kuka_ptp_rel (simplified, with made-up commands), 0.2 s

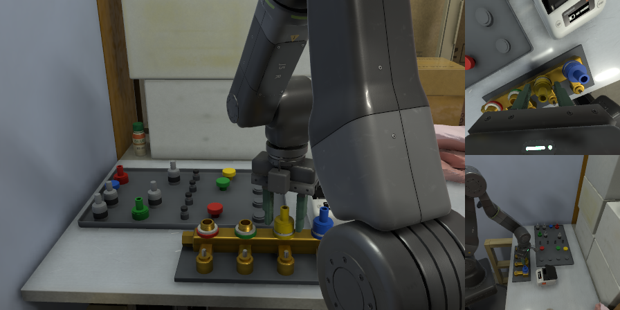R joints -3 29 116 0 35 49, 396 -48 823, 0 0 -100, -71 -70 1, 47. Torso joints 390. Base. Camera -186 249 1228, 87 -30 -39, -33 -94 -1

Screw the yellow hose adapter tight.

PTP_REL {A1 -0.10, A2 -0.25, A3 0.20, A4 -0.09, A5 -0.14, A6 -22.51}
